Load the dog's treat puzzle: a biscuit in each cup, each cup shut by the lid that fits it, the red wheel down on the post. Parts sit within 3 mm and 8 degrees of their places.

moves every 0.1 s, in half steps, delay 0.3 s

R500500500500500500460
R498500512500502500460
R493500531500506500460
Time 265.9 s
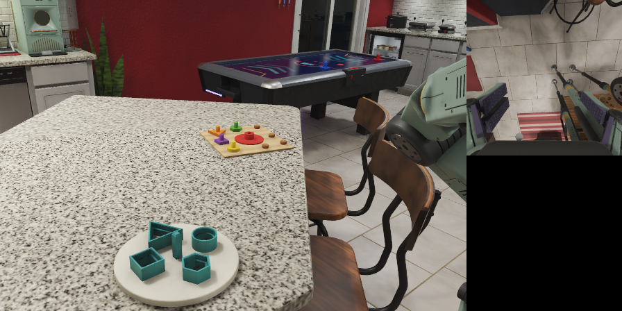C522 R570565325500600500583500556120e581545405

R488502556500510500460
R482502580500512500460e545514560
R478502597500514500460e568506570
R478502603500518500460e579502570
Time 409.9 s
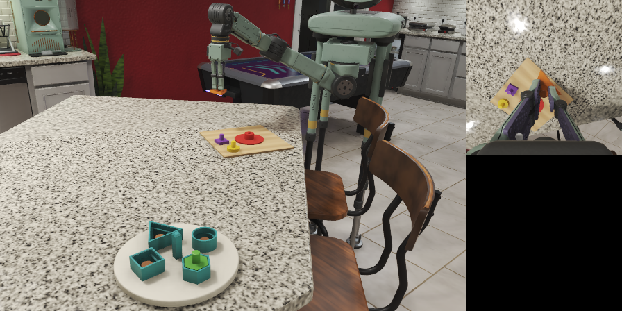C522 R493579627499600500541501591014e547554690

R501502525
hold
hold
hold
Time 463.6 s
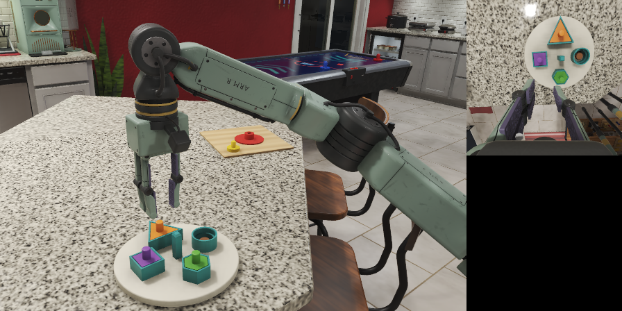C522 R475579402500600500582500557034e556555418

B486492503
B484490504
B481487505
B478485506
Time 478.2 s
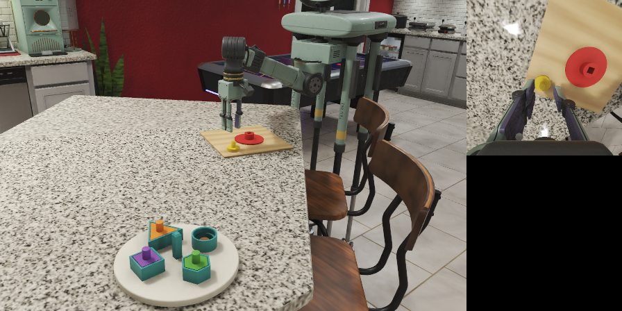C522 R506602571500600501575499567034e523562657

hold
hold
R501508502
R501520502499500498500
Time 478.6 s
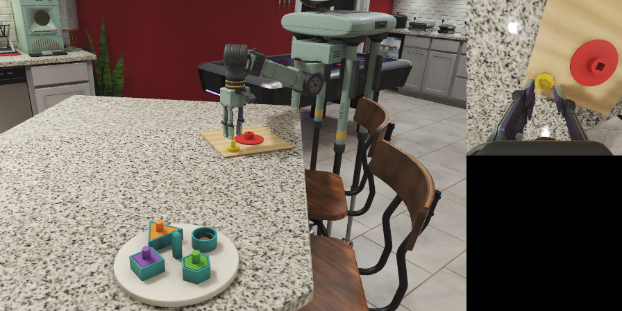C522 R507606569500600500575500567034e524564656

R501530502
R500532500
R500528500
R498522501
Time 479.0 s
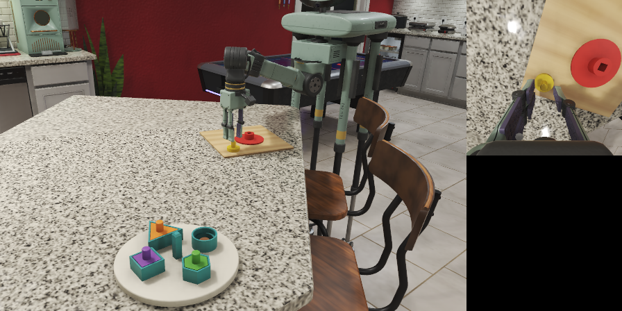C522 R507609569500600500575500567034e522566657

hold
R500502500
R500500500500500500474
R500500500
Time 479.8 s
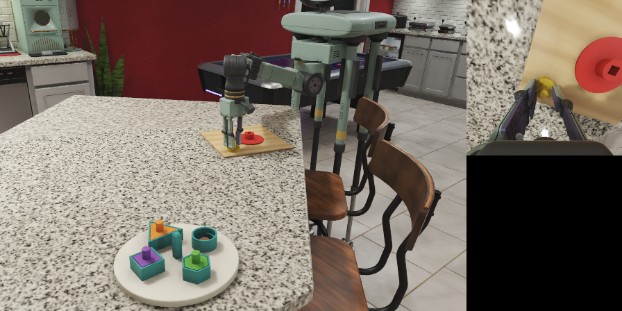C522 R507614569500600500575500567025e521568657

hold
hold
R500478500500500500504
R500454500
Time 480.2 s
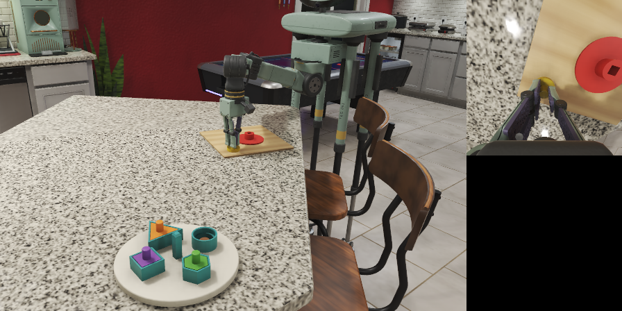C522 R507614569500600500575500567014e521568657

R500424500
R501404502
R497394508501500502500
R491394521
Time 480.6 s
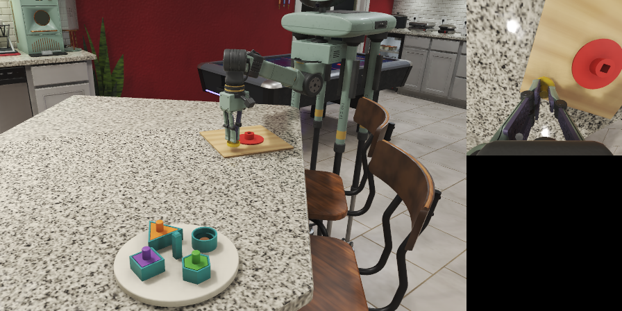C522 R507605569501600500575500567014e524564656

R477414546
R464436572
R454466591
R452488596
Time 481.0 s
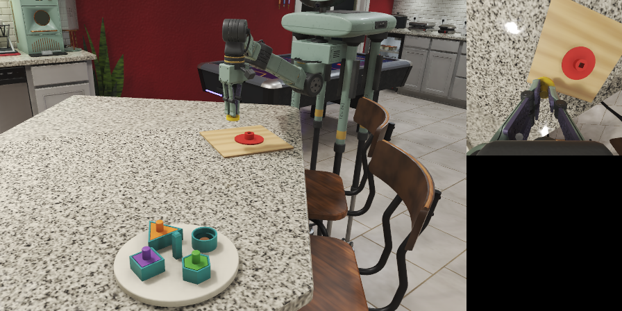C522 R505583574500600500575500567014e529555655

R450498601
R451500601
R451500601e471490595
R450502601
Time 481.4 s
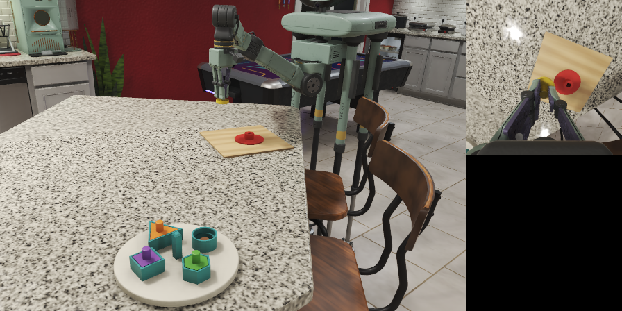C522 R495579592499600500575501567014e521551670

R451502599
R451500599
R450500601
R450500603
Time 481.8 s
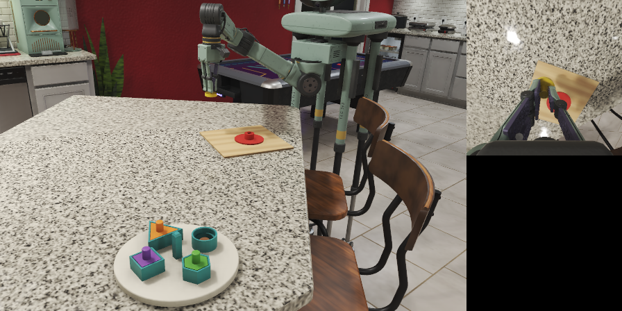C522 R485578614499600500575501567014e514549692

R450502603
R451500599
R449500600
R450500601
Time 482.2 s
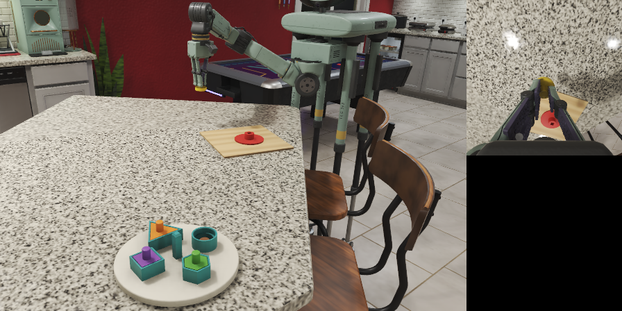C522 R474579636500600500575500567014e511550710

R450500603
R451500601
R451500599
R451500599
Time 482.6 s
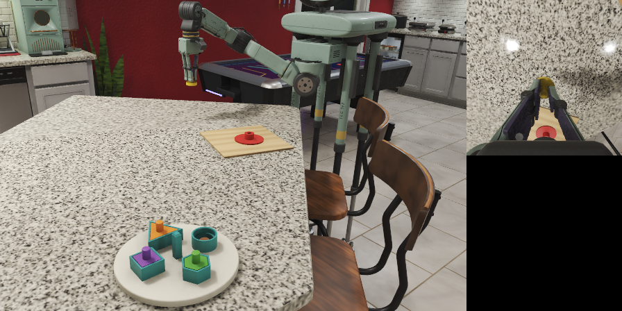C522 R462579661500600500575500567014e512552727

R452500596
R457500588
R465500570
R476500548
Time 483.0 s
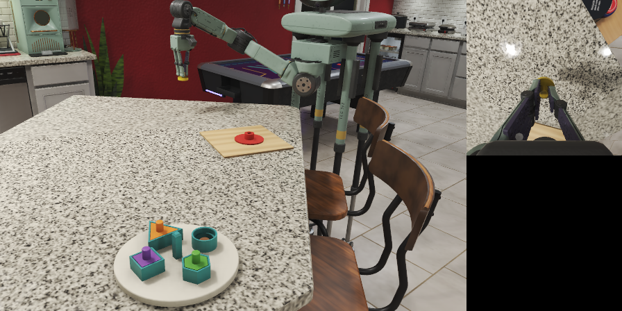C522 R451578682500600500574500567014e514554736

R488500524
hold
hold
hold
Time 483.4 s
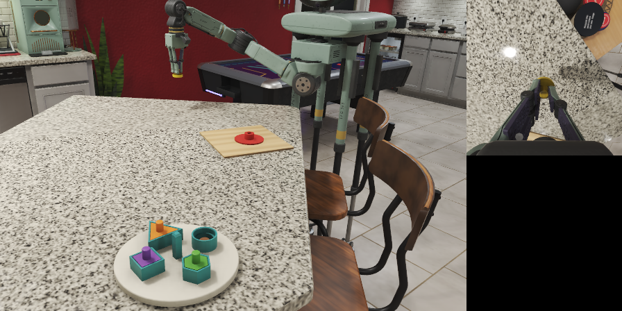C522 R445579693500600500575500567014e514554738

hold
hold
hold
R501500497
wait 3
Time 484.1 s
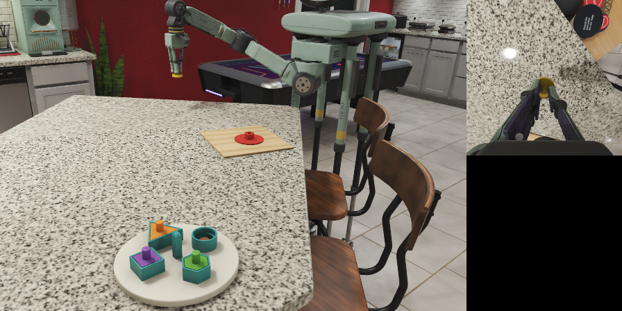C522 R445579693500600500575500567014e514554738

B500501500
B498504502
B496508503
B494512505
R500498500 B493516507
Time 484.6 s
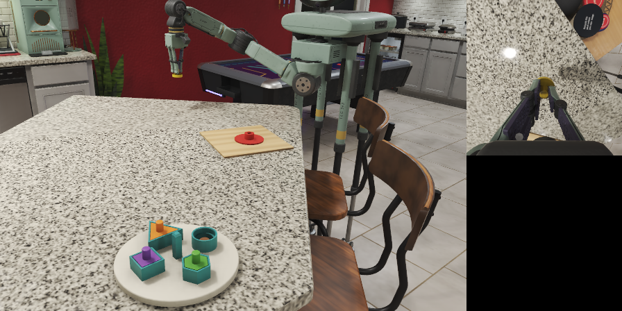C522 R446579693500600500575500567014e514554738

B491519509
B489523510
B487526511
B486530512
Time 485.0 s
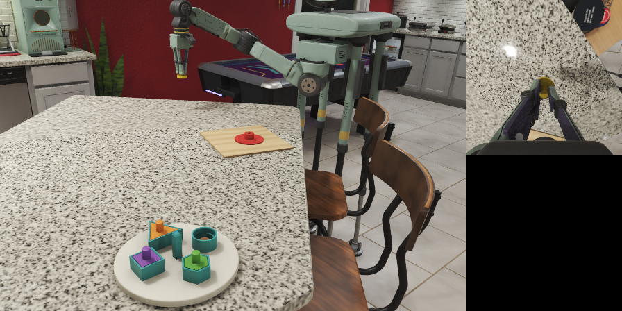C522 R454579687500600500573500568014e522554733

B485532514
B483535515
B482537516
B481540517
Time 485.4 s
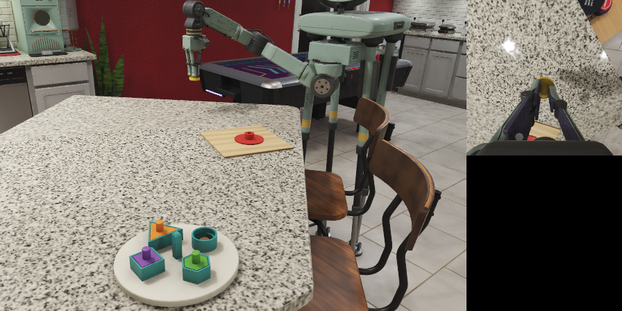C522 R470579676500600500571500571014e536554725

B480541518
B479543519
B479543519
B478544519
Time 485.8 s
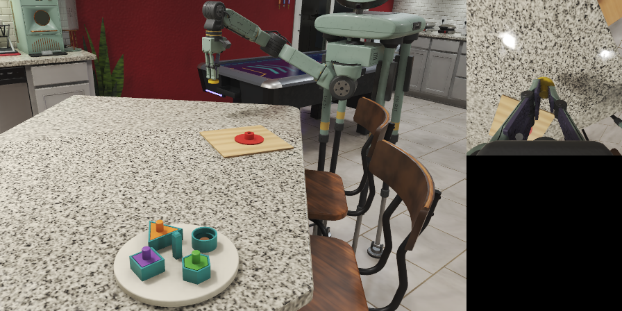C522 R492579662500600500567500574014e556554715

B478544519
B479544519
B479544519
B479542518
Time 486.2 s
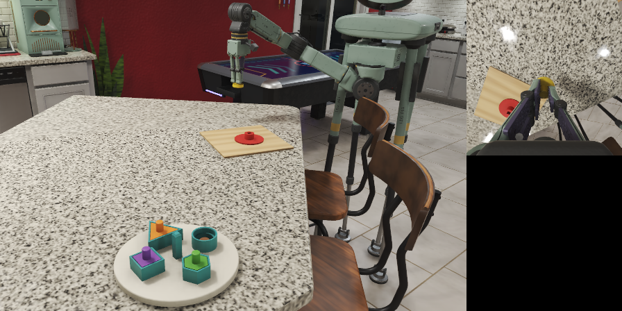C522 R514579650500600500563500578014e572554707

B480541518
B481540517
B482538516
R500500500 B483535515
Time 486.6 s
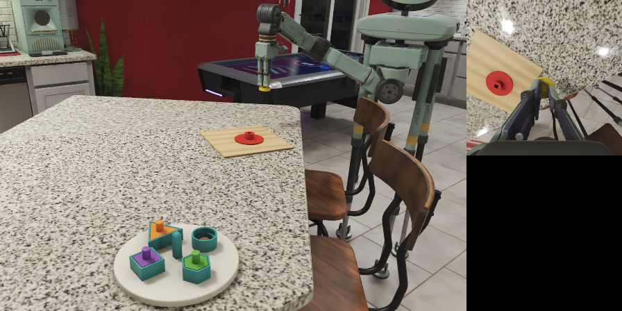C522 R543578637500600500558500581014e600554696

B484532514
B486529513
B487527512
B489523510
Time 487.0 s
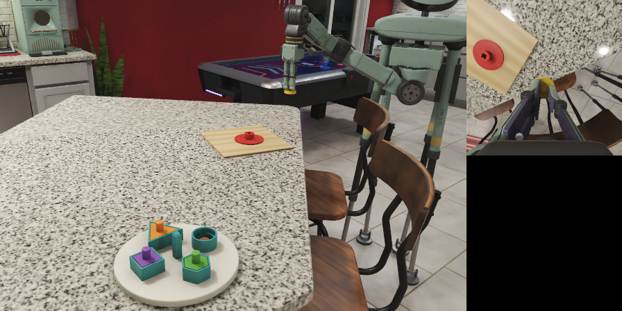C522 R562578629500600500555500584014e615554691

B491519508
B493516506
B494512505
B496508504
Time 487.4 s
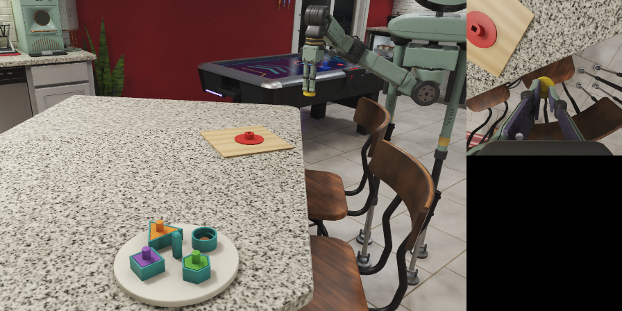C522 R580578622500600500551500586014e632554686

hold
hold
hold
hold
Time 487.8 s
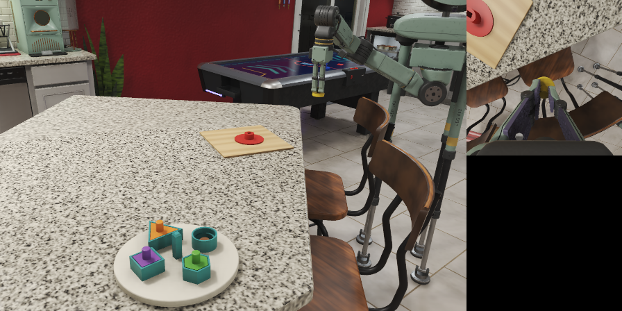C522 R585578620500600500550500586014e636554685

hold
hold
B502501499
B505503499
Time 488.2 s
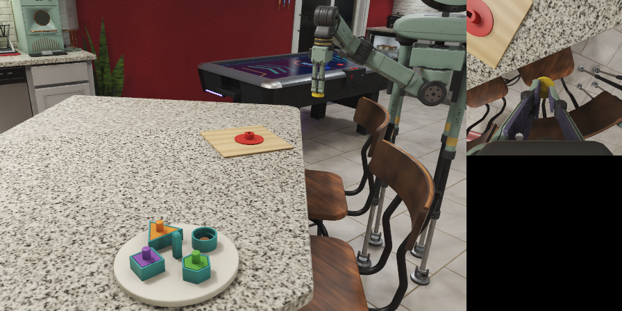C522 R585578620500600500551500586014e636554685

B508505498
B511507497
B514509496
B518511495
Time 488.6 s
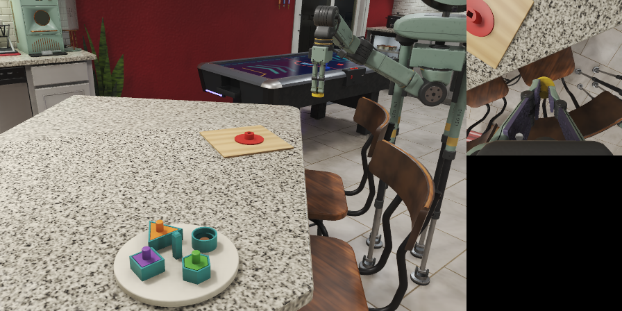C522 R584578619500600500551500586014e636554683

B520513494
B523515493
B526516492
B529518492
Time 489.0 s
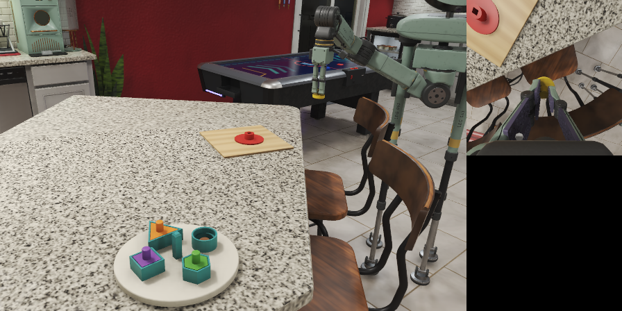C522 R584578613500600500552500585014e637554676

B531520491
B534521490
B536522490
B540525489
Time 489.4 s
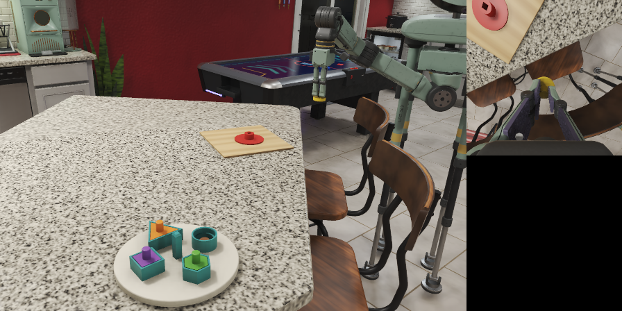C522 R582579602500600500554500584014e637554664

B542526488
B544527487
B547529486
B548530486
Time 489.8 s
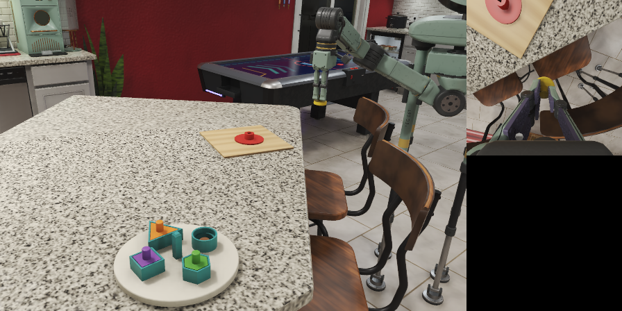C522 R580579588500600500557500582014e637554648

B551532486
B553532485
B555534484
B557535484
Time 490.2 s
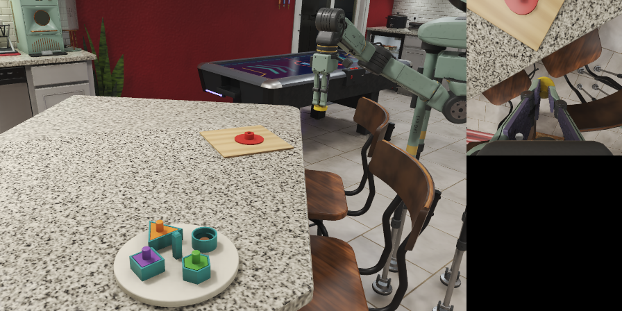C522 R577578573500600500560500580014e636554633

B558536484
B558536483
B560537482
B560537483
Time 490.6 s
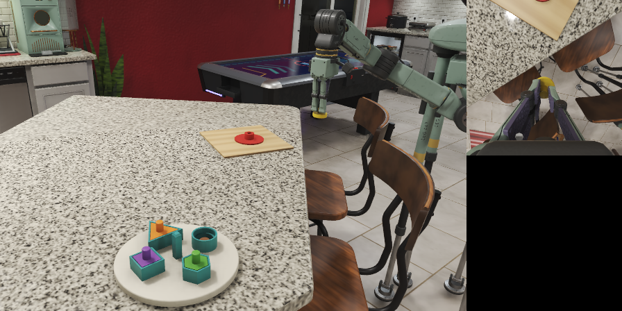C522 R573578552500600500564500577014e634554610

B563538482
B563539482
B564539482
B564539482
